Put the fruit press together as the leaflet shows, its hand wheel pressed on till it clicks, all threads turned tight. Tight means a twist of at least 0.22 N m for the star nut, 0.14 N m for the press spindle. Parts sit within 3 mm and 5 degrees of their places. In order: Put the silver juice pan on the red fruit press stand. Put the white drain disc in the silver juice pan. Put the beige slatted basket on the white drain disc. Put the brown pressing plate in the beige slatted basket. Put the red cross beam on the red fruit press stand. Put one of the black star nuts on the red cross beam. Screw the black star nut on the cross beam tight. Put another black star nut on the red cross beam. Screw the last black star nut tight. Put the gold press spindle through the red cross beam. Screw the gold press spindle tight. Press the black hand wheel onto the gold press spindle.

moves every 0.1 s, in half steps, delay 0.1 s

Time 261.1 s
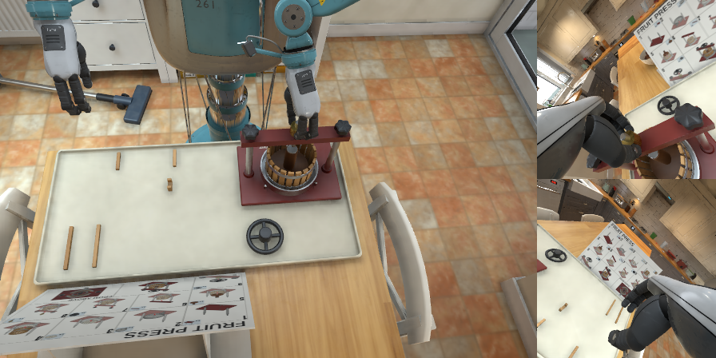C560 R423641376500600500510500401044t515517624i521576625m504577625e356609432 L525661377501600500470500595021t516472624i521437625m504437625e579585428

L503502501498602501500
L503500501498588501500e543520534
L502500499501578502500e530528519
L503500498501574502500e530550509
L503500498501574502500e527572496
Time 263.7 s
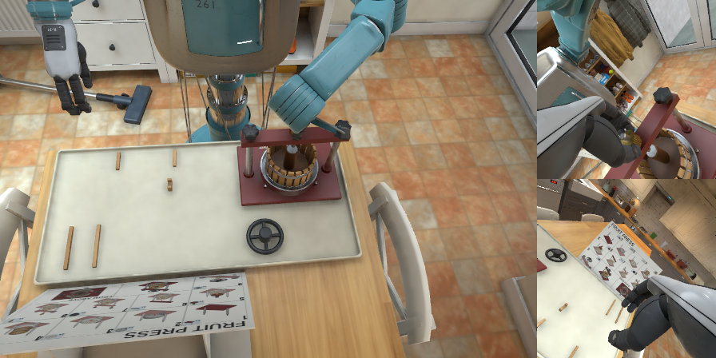C560 R423641376500600500510500401044t515517624i521576625m504577625e356609433 L525661378500600500485500401022t515473624i522436625m504436625e557608410

L500500500500444500500t500501500i500498500m500498500
L500500500498406501500t500502500i500497500m500497500
L500500500498386501500t500505500i500494500m500494500e584500530
L501500502501380502500t500503500i499494500
L498500501501380502500i499497500e599488553
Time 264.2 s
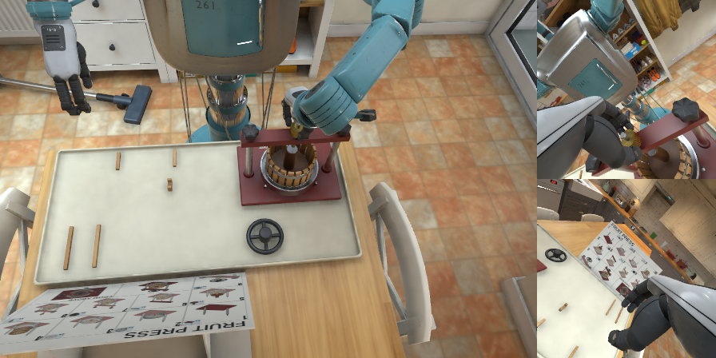C560 R423641376500600500510500401044t515517624i521576625m504577625e356609433 L525662378500600499543499410029t515476624i522432626m504432625e568608413

L498500501501380502500
Re502500499 L500498500499380503500e591478569
L500500500499382503500
L500500500499388503500e558460567
L500500500498396501500
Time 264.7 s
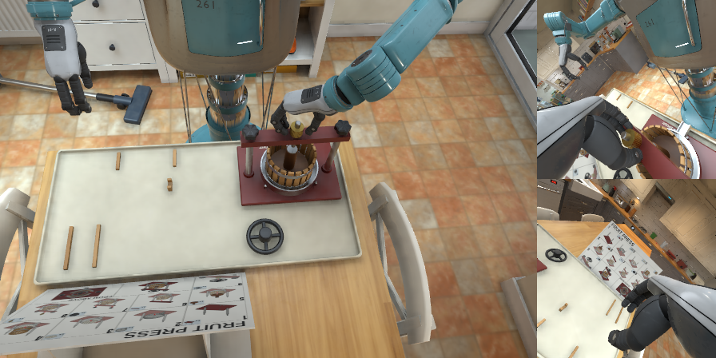C560 R423641376500600500510500401044t515517624i521576625m504577625e356609433 L525662378501600500600499495035t515478624i521429626m504428625e591603429

L498498501498410501500e509432542
L498498501499426503500
L498498501499436503500e466414518
L497500499500440500500
L500500500500444500500e437416507
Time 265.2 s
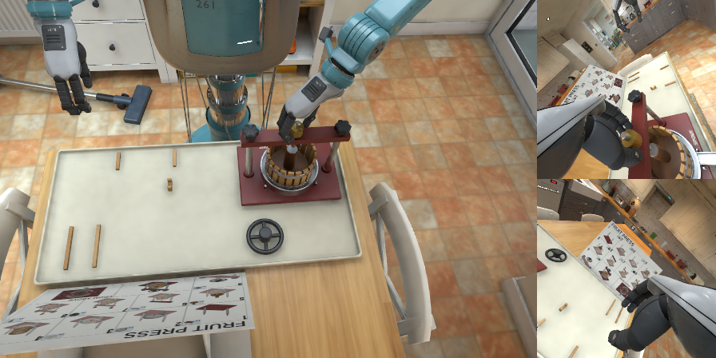C560 R423641376500600500510500401044t515517624i521576625m504577625e356609433 L525662377500600500575500566035t515478624i521429626m504428625e592586439

L501500502500448500500e466460504
L500500500501450502500e498500497
L501498497500450500500e512522489
L501500497500450500500e513532484
L499500498500432500500e507544471
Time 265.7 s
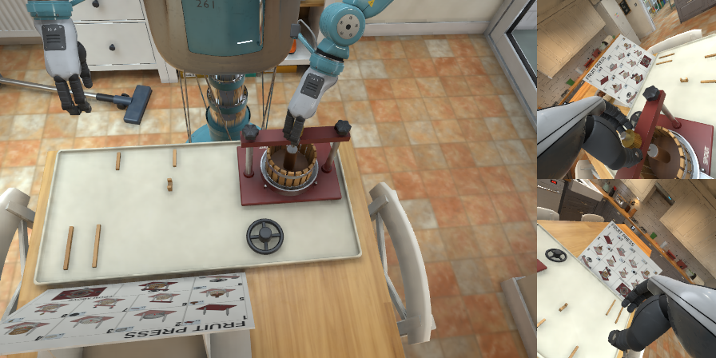C560 R423641376500600500510500401044t515517624i521576625m504577625e356609433 L525662378500600500538500593035t515478624i521429626m504428625e585577438

L499500498500404500500e483544451
L502500499498386501500
L501498497500380500500
L499500498499380498500e400488445
L498500501501380497500
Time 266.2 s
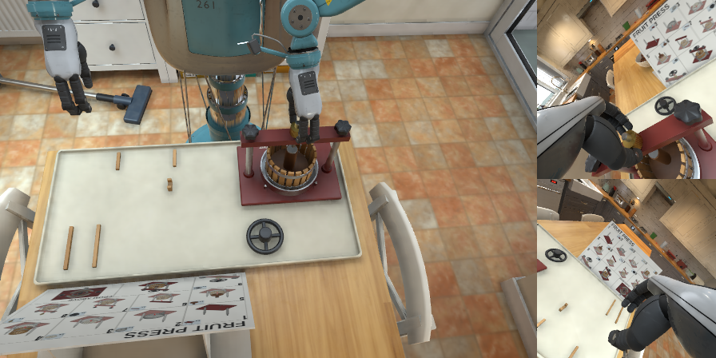C560 R423641376500600500510500401044t515517624i521576625m504577625e356609432 L525661377499600500456499590035t515478624i521429626m504428625e576584427

L501500502502380499500
L501502502500380500500e420516465
L501502502500382500500
L498500501502384499500e443524476
L498500501502416499500
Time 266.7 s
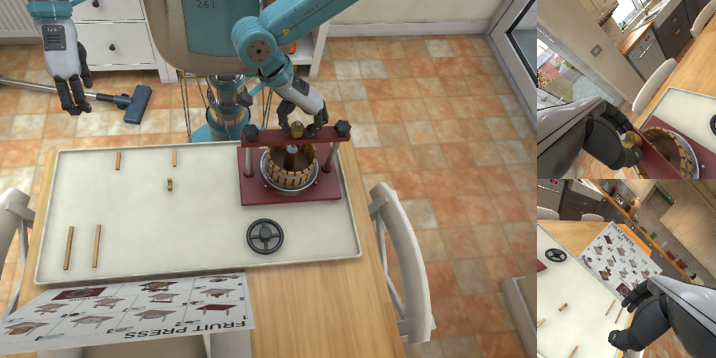C560 R423641376500600500510500401044t515517624i521576625m504577625e356609432 L526661377500600499400500503035t515478624i521429626m504428625e555586416

L500500500500462500500
hold
L500500500
hold
Lt500495500i500505500m500504500
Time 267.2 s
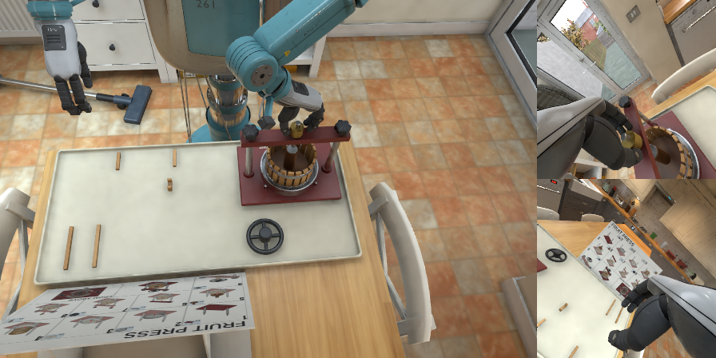C560 R423641376500600500510500401044t515517624i521576625m504577625e356609433 L525661378500600500406500466035t515478624i521429626m504428625e551589414

Lt500494500i500506500m500505500
L500500500500502500500i500506500m500505500
Lt501500500i500506500m500505500
L500500500500504500500i500506500m500505500
Li500501500m500505500
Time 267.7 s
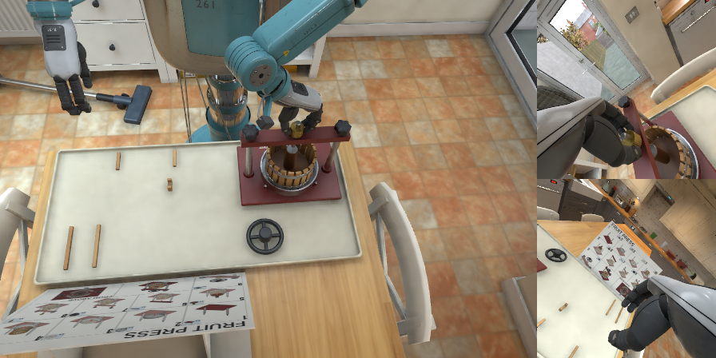C560 R423641376500600500510500401044t515517624i521576625m504577625e356609433 L525662377500600500406500467025t515474625i522435626m504434625e550589414

L500500500500502500500m500506500
L500500500500502500500t500496499i499505498m500501499
L500500500500504500500t500487497i499511497m500503498
L499500498500508500500t501481495i499515496m501505497
L499500498500524500500i499513496
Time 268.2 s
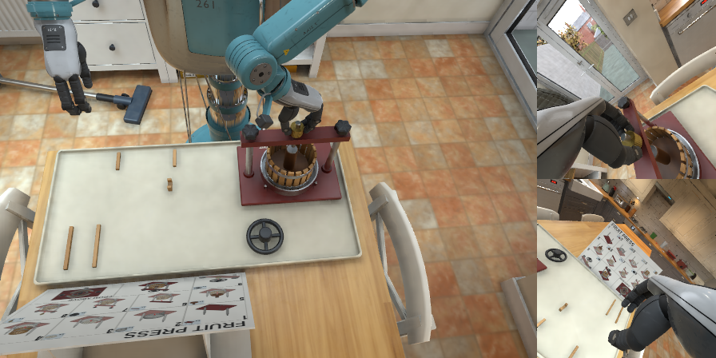C560 R423641376500600500510500401044t515517624i521576625m504577625e356609433 L525662378500600500405500469022t516475624i521437626m504437625e551589414

L500500500500564500500t501483496e520476515
L500500500500600500500i499513496
L500500500500616500500t501482495i499514496m500506498
L500500500500618500500t502479494i499515495e570474535
L500500500500618500500t502477493i499517494m500507497
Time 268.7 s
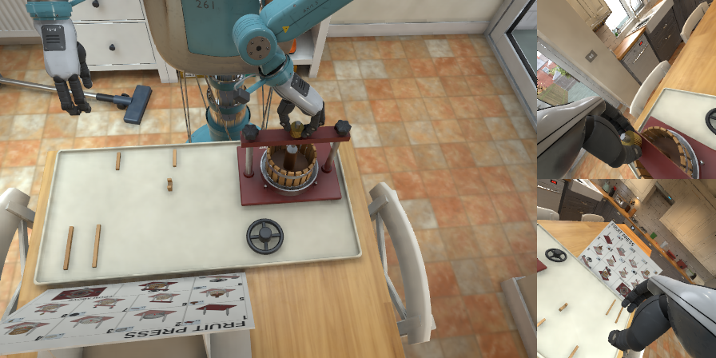C560 R423641376500600500510500401044t515517624i521576625m504577625e356609433 L525662377500600500405500532021t515474624i521438626m504438625e558584419

L498500501500618500500t502476492e591496544
L501500502500618500500
L501500502501616502500e599518556
L501500502501612502500
L501500502500606500500e573524550
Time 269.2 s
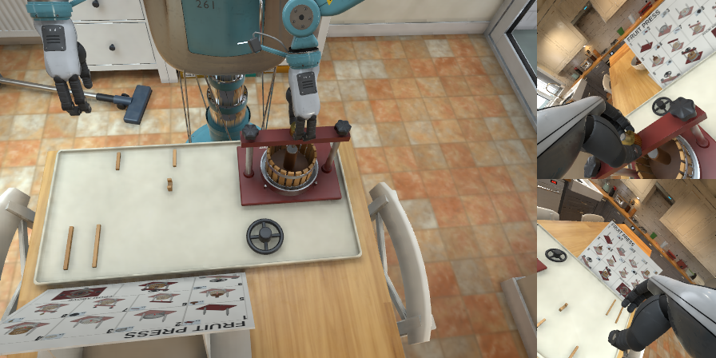C560 R423641376500600500510500401044t515517624i521576625m504577625e356609433 L525662377500600500482500598020t516473624i521437626m504438625e581584430

L503502501500592500500
L503502501501578502500
L503500501501570502500e529530514
L502500499501568502500e530558501
L502500499500570500500t500478493i499518493e533584495
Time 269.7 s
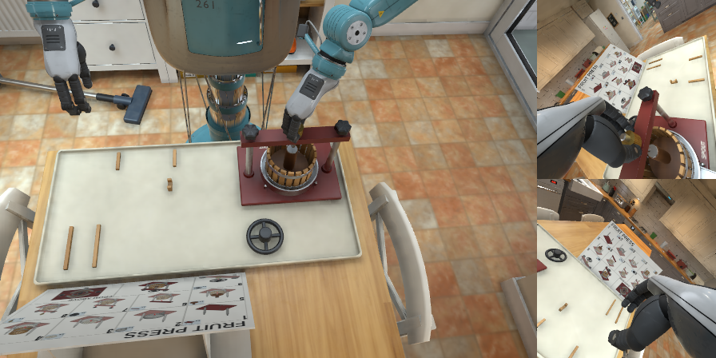C560 R423641376500600500510500401044t515517624i521576625m504577625e356609433 L525662378500600500559500581020t516473624i521437626m504438625e594590439

L503500498500572500500e521592485
Re500498500 L503500498502578499500e504592473
L503500498502592499500e483586461
L504502499500606500500
L503502498501616502500
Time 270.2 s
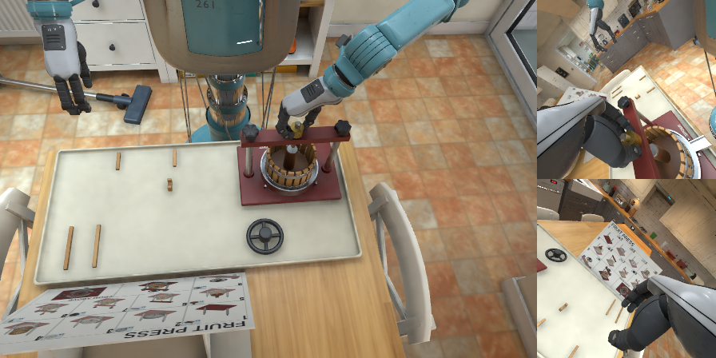C560 R423641377500600500510500401044t515517624i521576625m504577625e356609433 L525662378501600499597499524020t516473624i521437626m504438625e597612433

L503500498502618499500e417512428
L503502498502618499500e403496428
L502502496501620497500
L502500496501620497500e395490446
L501500497501620497500e402476460
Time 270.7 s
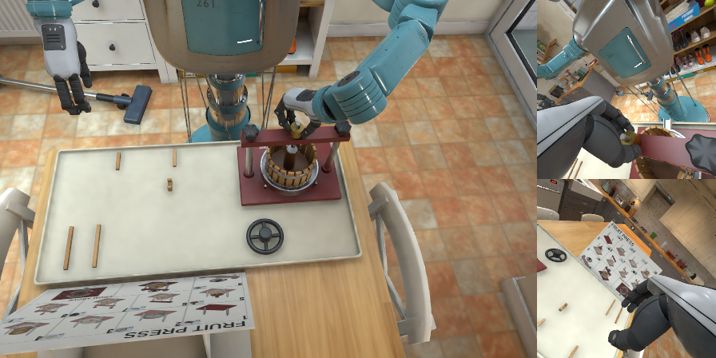C560 R423641376500600500510500401044t515517624i521576625m504577625e356608433 L525662378499600499569500427020t516472624i521437626m504438625e576616417

L501500497501618497500e409448473
L501500497499604498500e428448484
L501500497499562498500
hold
L499500498
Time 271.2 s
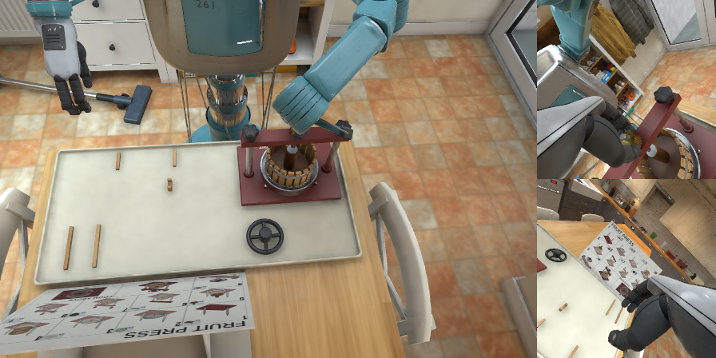C560 R423641376500600500510500401044t515517624i521576625m504577625e356609433 L525662378499600500485500401020t515473624i521437626m504438625e558608410

hold
L499500498499500498500t501480493i499516494
Lt500491498i500507498m500503499
L499500498499498498500t500501500i500499500m500499500
L499500498499492498500t500501500
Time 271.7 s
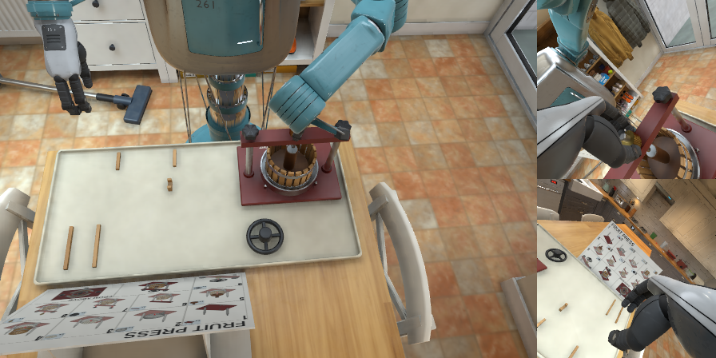C560 R423641376500600500510500401044t515517624i521576625m504577625e356609433 L525662378499600500484500401021t515473624i522437626m504437625e557608410

L499500498500486500500t500502500i499499500m500498500
L500500500500456500500t500502500i500499500m500498500
L500500500500416500500t500504500i500497500m500496500e547504512
L500500500500388500500t500504500i500493499m500494500
L500500500501382502500t500502500i500493499e592498539
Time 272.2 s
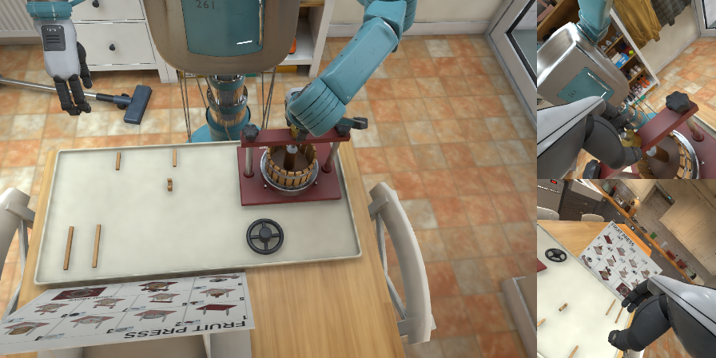C560 R423641376500600500510500401044t515517624i521576625m504577625e356609433 L525662378500600499527499404029t515477624i521433626m504433626e562609411

L501500502501380502500i500496499
L500498500499380503500i499500500e601484559
L500498500499380503500i500501500
L500500500501380502500m501500500e581468573
L498498501499386503500
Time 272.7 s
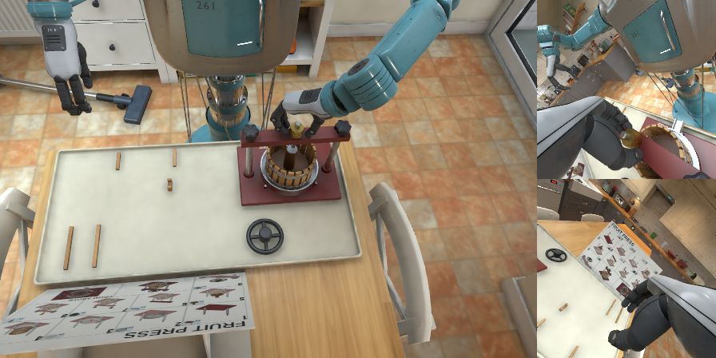C560 R423641376500600500510500401044t515517624i521576625m504577625e356609432 L525662377501600500598499478035t515478624i521428625m504429626e586606424

L499498503498394501500
L499500503498406501500e519442545
L497500499499424503500
L497500499499438503500e479428519
L500500500500442500500
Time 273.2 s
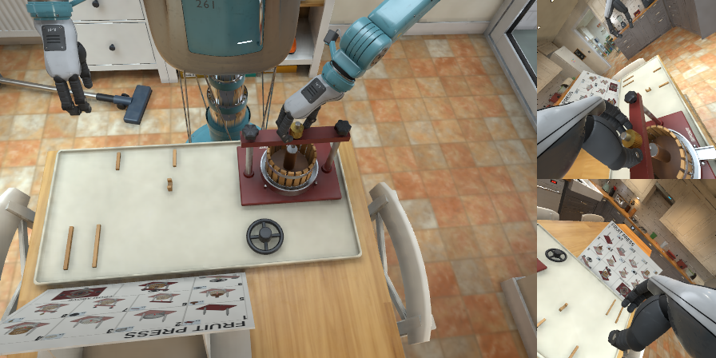C560 R423641376500600500510500401044t515517624i521576625m504577625e356609433 L525662377500600500581500558035t515478624i521428625m504429626e594593437

L501498502500444500500e467438508
L499500503501444502500e485476503
L500500500501442502500e501508494
L501500497500440500500e508526487
L499498496497436499500e504534478
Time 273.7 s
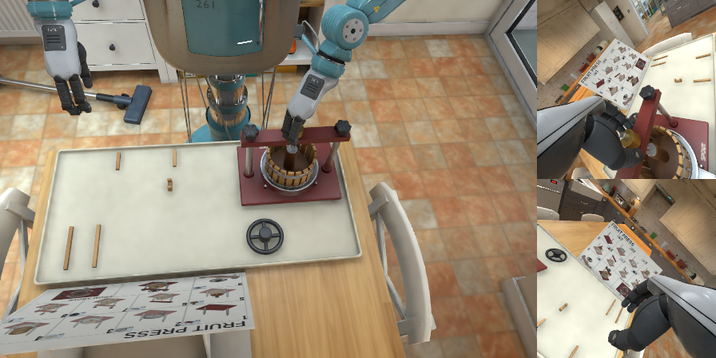C560 R423641376500600500510500401044t515517624i521576625m504577625e356609433 L525662378500600501543500590035t515478624i521428625m504429626e589582439

L501500497500416500500
L501500497500394500500
L499500498500384500500
L499500498500382500500
L500500500500380500500e399492448
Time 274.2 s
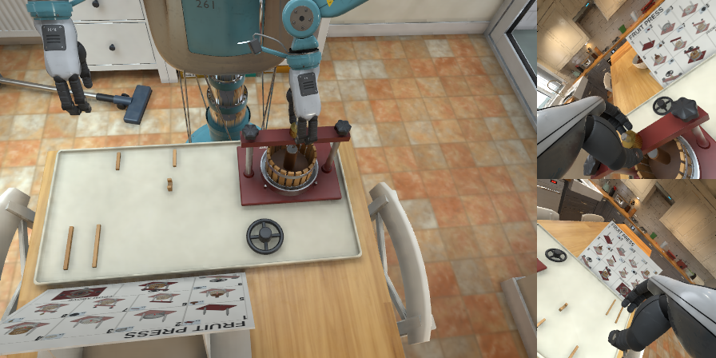C560 R423641376500600500510500401044t515517624i521576625m504577625e356609433 L525662377499600500460500592035t515478624i521428625m504429626e580585428

L501500502502380499500
L501500502502380499500
L501502502502380499500e425522464
L499502503502380499500e432522471
L498500501500388500500e447522478
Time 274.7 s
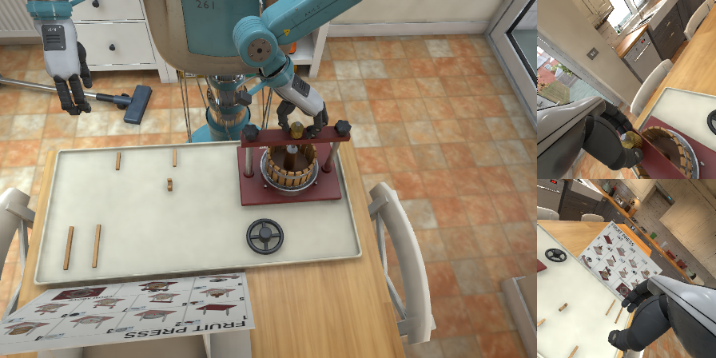C560 R423641376500600500510500401044t515517624i521576625m504577625e356609433 L526662377500600500400500508035t515478624i521428625m504429626e558587417

L498500501500430500500
L500500500500474500500
hold
hold
hold
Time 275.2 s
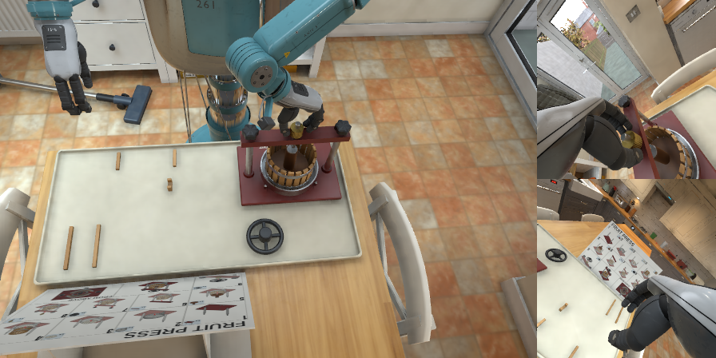C560 R423641376500600500510500401044t515517624i521576625m504577625e356609433 L525662378500600500406500466035t515478624i521428625m504429626e551590414

Lt500495500i500504500m500506500
L500500500500502500500
Li500504500m500506500
L500500500500502500500t500501500i500505500m500506500
L500500500500504500500m500506500
Li500505500m500501499
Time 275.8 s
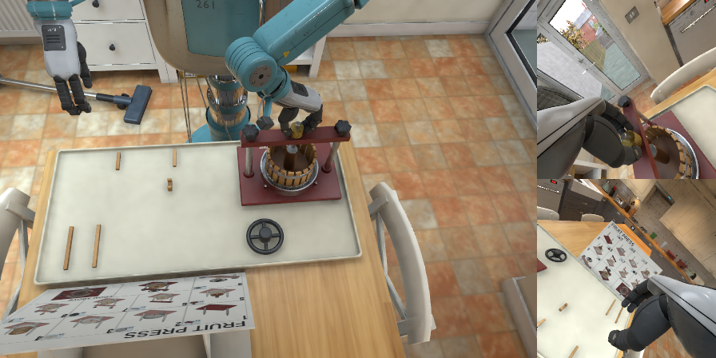C560 R423641376500600500510500401044t515517624i521576625m504577625e356609433 L525662377500600500406500467025t515475624i521433625m504436626e551590414

L500500500500502500500i500505500
L499500498500504500500t500499500i500501500m500502499
L499500498500508500500t501487497i499507497m500506498
L499500498500518500500t502475492i499515494m500510496
L499500498500556500500t503470489i499519492m500512495
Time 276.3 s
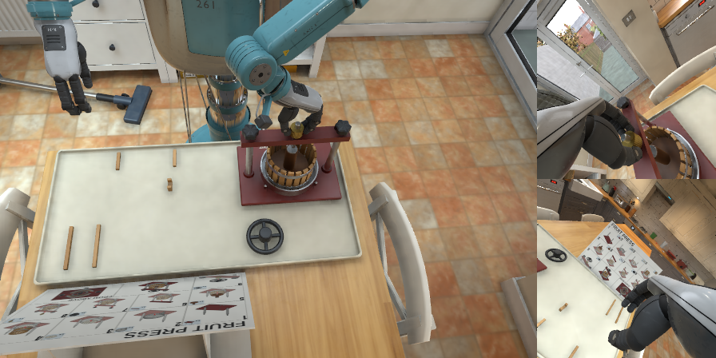C560 R423641376500600500510500401044t515517624i521576625m504577625e356609433 L525662377500600500404500471023t515475624i521437625m504437625e551589414

L499500498500596500500t501478493i499514495m500509497e535468522
L500500500500616500500t502477493i499515495m501510497
L500500500500620500500t502474491i499517494m501511496
L500500500500620500500t502470489i499519493m501512495e582484538
L500500500500620500500t502469488i498519492
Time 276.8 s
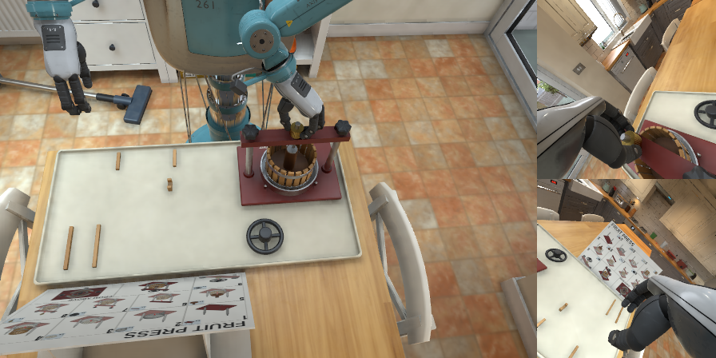C560 R423641376500600500510500401044t515517624i521576625m504577625e356609433 L525662377500600500413500549020t516473624i522438625m504439625e562584420

L499500503500618500500i498519492e598504552
L501500502501618502500
L501502502501614502500e592524556
L502502503500608500500
L502502503500594500500
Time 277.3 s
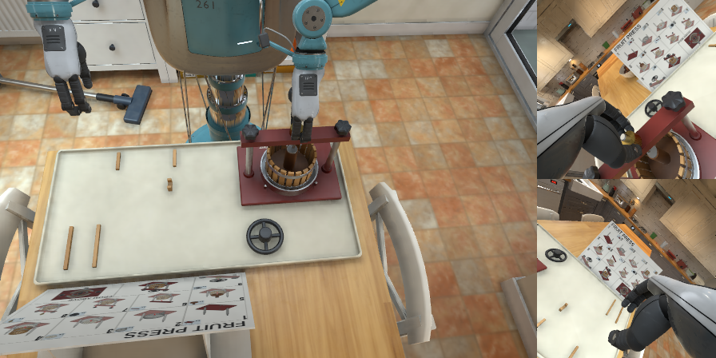C560 R423641376500600500510500401044t515517624i521576625m504577625e356609433 L525662377500600500501500600020t517473624i521438625m504439625e586585433

L504502502501580502500
L503500501501572502500t500470488m501513494
L502500499501570502500e529552504
L502500499501570502500e529582492
L504500499503572501500e521592485
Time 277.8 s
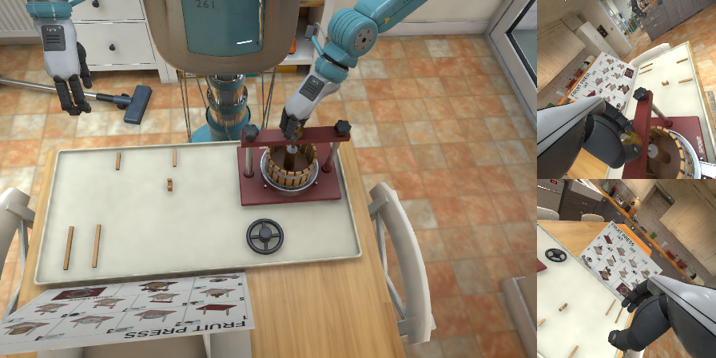C560 R423641376500600500510500401044t515517624i521576625m504577625e356609433 L524662378500600499569500572019t516473624i521438625m504439625e595593438

Re500498500 L504500499502576499500e505586475
L504502499502586499500
L504502499502600499500
L503502498502612499500
L503502498503618501500e419518427
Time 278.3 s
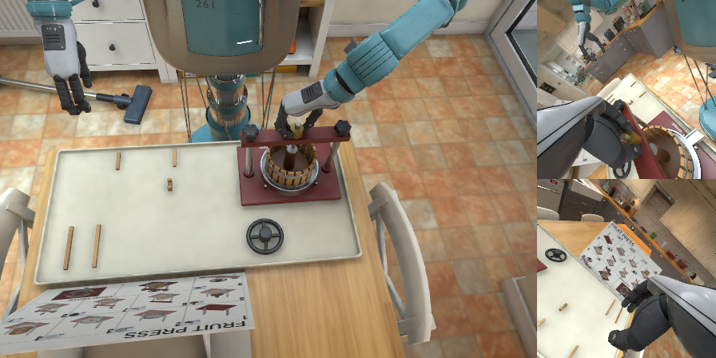C560 R423641377500600500510500401044t515517624i521576625m504577625e356609433 L525662378501600499600499506019t516472624i521437625m504439625e594612431

L503500498503620501500t499470489
L502500496502620499500
L502500496501622497500e394498444
L501502497501620497500e396480455
L501500497501600497500e416466470
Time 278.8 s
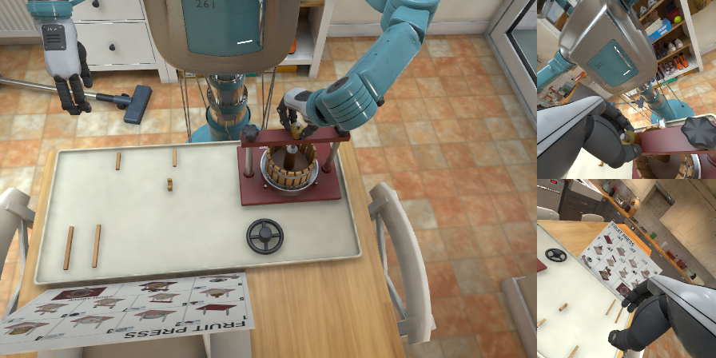C560 R423641376500600500510500401044t515517624i521576625m504577625e356609433 L525663378499600499553500415019t516472624i521437625m504438625e572615414

L501500497501576497500e441466485
L502500499501558497500t494471489e459470494
L503500498501546497500
L503500498501528497500t491472488i499522491
hold
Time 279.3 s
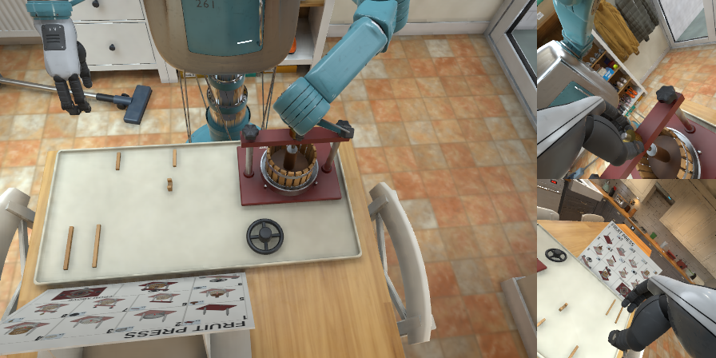C560 R423641376500600500510500401044t515517624i521576625m504577625e356608433 L525663378499600500489500401018t522471624i520437625m503440625e558608410

Lt489472488
hold
Lt488472488
Lt494483495i502514496m501508497
Lt499497499i500502499m500502499
L499500498500496500500t500501500i500499500m500499500
L501500497500490500500t500501500i499499500m500499500
L501500497500476500500t499502500i499499500m500498500e507494503
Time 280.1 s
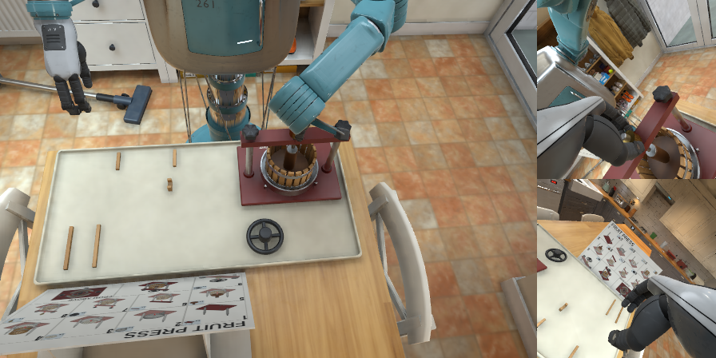C560 R423641376500600500510500401044t515517624i521576625m504577625e356608433 L525663378499600500485500401021t523472624i519435625m503438625e557608410

L500500500501452497500t499503500i499498500m500498500
L500500500501432497500t497506500i500494499m501492499
L500502500500424500500t495504500i501493499m501491499
L500500500501434502500t495503500i503496500m501494499e548500518
L498498501501464502500t496501500i502500500m501498500
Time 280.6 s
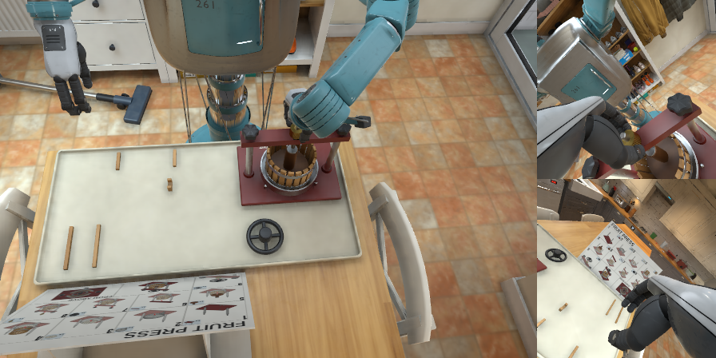C560 R423641376500600500510500401044t515517624i521576625m504577625e356609433 L525663378501600499530499405033t520477624i518429625m503430625e564608412

Li502502501
L500500500500498500500m500501501
Lt499500500
Lm500501500
Li500502500m500502500
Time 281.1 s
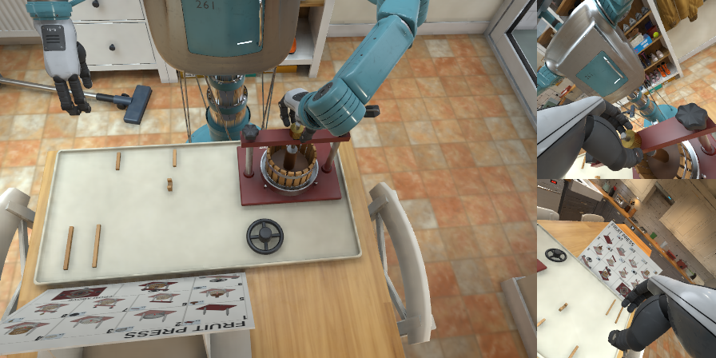C560 R423641376500600500510500401044t515517624i521576625m504577625e356609433 L525663378500600500545500411034t516478624i521429626m504428626e568608413

Lt499496501i500506500m500506500
L500500500500502500500m500505500
L500500500i500506500m500506500
Lt500495500m500506500
Lt500494500i500501500
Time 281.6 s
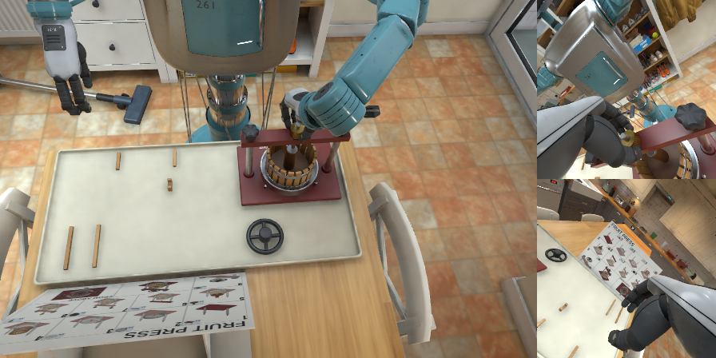C560 R423641376500600500510500401044t515517624i521576625m504577625e356609433 L525663378500600500544500410026t515475625i521434626m504434626e568608413

Lt500496499i500504499m500502499
L499502498500502500500t502482495i499513496m500506497
Lt503470488i499522492m500510495
L500500500500508500500t504465484i499525489m501513494
L500500500500516500500t504466485
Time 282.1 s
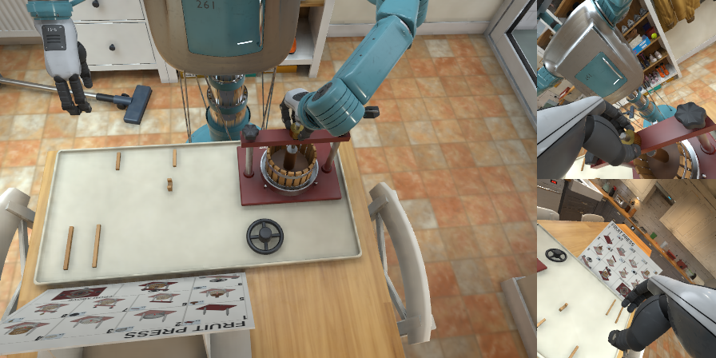C560 R423641376500600500510500401044t515517624i521576625m504577625e356609433 L525663378500600500543500410020t515471624i522436626m504436625e567608413

L500500500500526500500t504465485i496525490m501513495
L498498501500532500500i493521491m501514494
L498500501500536500500
L494500499500538500500e470494491
L497500499500540500500
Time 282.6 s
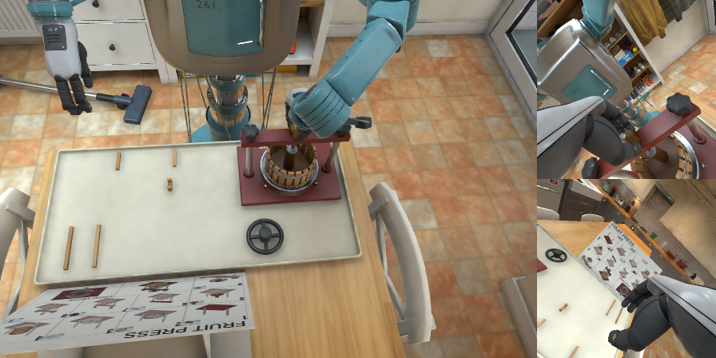C560 R423641376500600500510500401044t515517624i521576625m504577625e356609433 L525663378500600500519500402018t518471624i524438625m504437625e563609412

L500500500500540500500
L502500499500538500500t497466485i496524490m500512495
L502500499500536500500
L500500500500524500500t495467485i493520491
Li490513494m502515493
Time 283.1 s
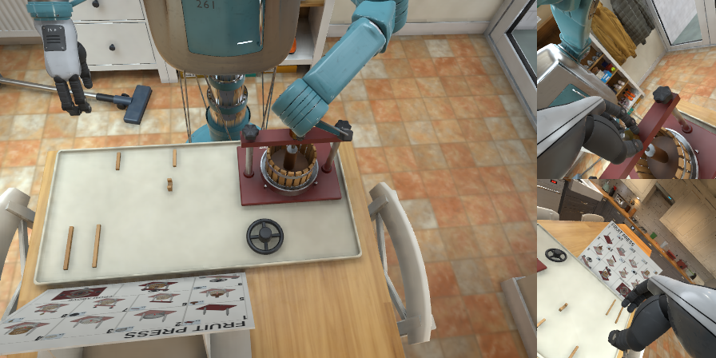C560 R423641376500600500510500401044t515517624i521576625m504577625e356609433 L526663377500600500486500401011t522468624i529447623m502437625e557608410

hold
Lt498470486m503519491
hold
hold
hold
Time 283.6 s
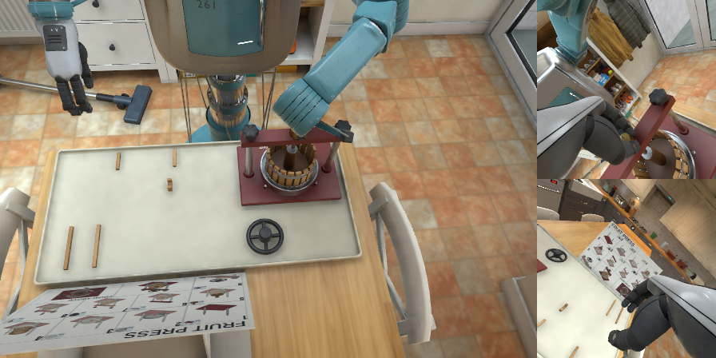C560 R423641376500600500510500401044t515517624i521576625m504577625e356609433 L528663377501600500484500401013t517467624i521445624m504435626e558608410

Lt499481493i500508497m500512496
Lt500497499i500501499m500502499
Lt500501500i500499500m500499500
Lt500501500i499498500m500499500
L485498503498500501500t499501500i499499500m500498500
L487494502498496501500t498501500i499499500m500498500
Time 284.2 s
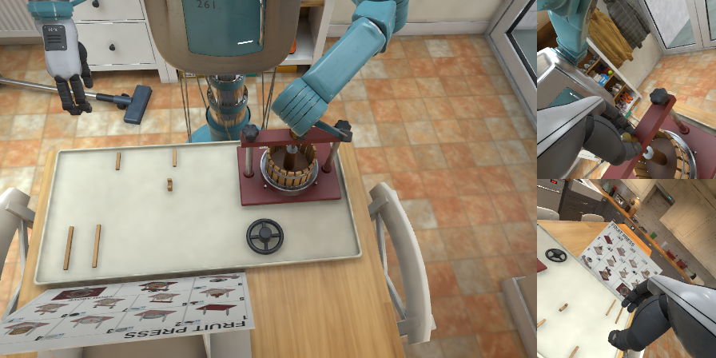C560 R423641376500600500510500401044t515517624i521576625m504577625e356609433 L527663378500600500484500401018t519470624i521441624m504433626e557608410

L488474501499470503500t497507500i499492500m500494500e507484503
L492448498501444502500t496513499i500485499m500489499
L497420495500440500500t496513499i500484499m500492499
L498416487498446501500t498507500i500490500m500496499
L492456467497434499500t500501501i500498501e498480504
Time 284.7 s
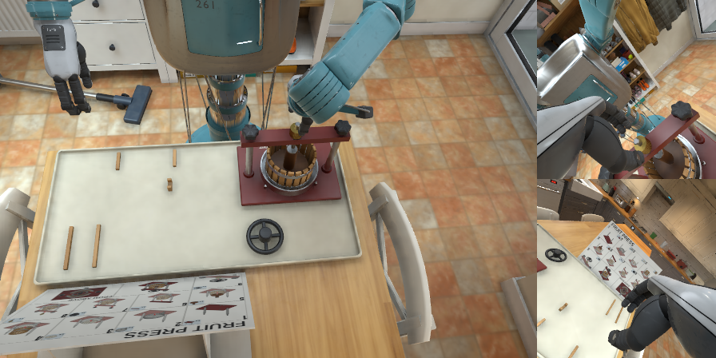C560 R423641376500600500510500401044t515517624i521576625m504577625e355609433 L525650377500600499518500402046t515484624i521423624m504423625e560604412

L484508448496416498500m500501500
L480544436495406496500
L481558433495404496500t500499500
L481564433495404496500e517524500
L481566433495404496500e521522503
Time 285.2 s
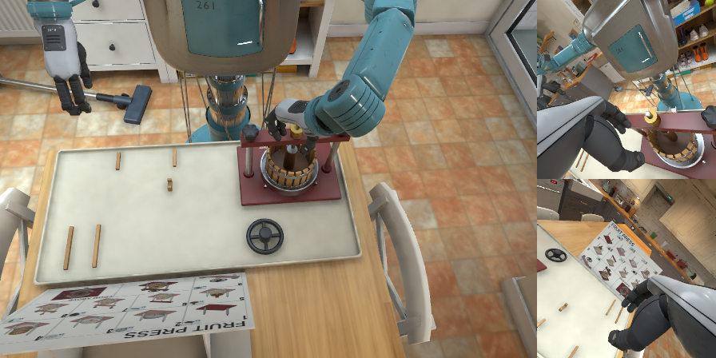C560 R423641376500600500510500401044t515517624i521576625m504577625e356609433 L521656362505600498582495442045t515483625i521424625m504424625e561605412

L481570433497404495500e517520503
L481572433498404497500e509516499
L481570430497404495500
L481572433498404494500
L481576433501404494500
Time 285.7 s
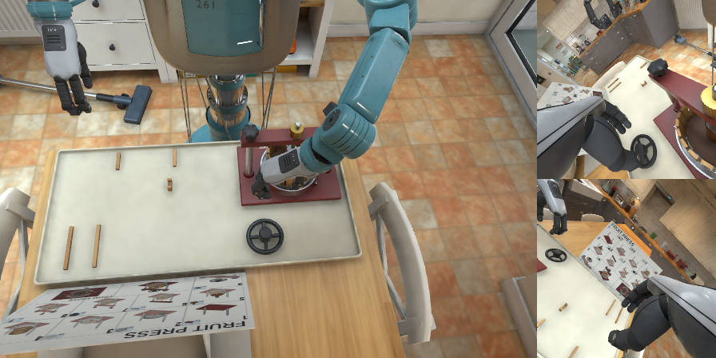C560 R423641376500600500510500401044t515517624i521576625m504577625e356609433 L517673345510599503596489525044t515483625i521424625m504424625e562610411

L482580435499408496500e458540485
L485578450499430496500
L490568468499454498500
L496542483499478498500
hold
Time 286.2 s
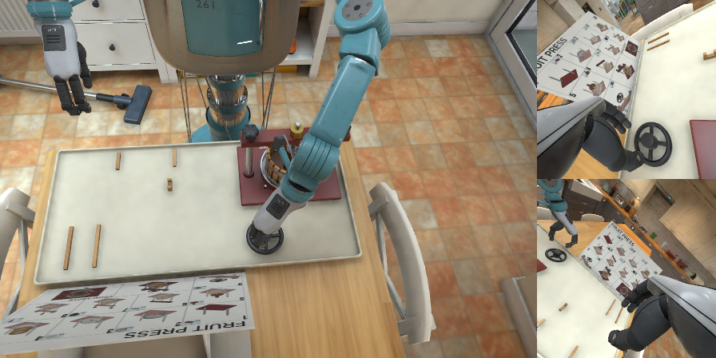C560 R423641376500600500510500401044t515517624i521576625m504577625e356609433 L513692333508599511563486576044t515483625i521424625m504424625e552619408

L500504500
hold
hold
hold
hold
L490512507500498500500t500499500
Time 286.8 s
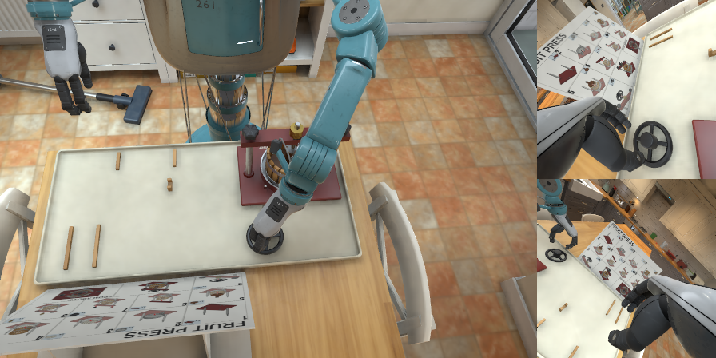C560 R423641376500600500510500401044t515517624i521576625m504577625e356609433 L513693333509599511562486577044t515483625i521424625m504424625e551621408

L482524512t500491498i500505499m500503499e505510504
L485536510t500498500i500502500m500502500e501526502
L495540503t500494500i500504500m500502500
L498542501t501485497i500510498m500506499
L500540500t500497500i500502500m500501500
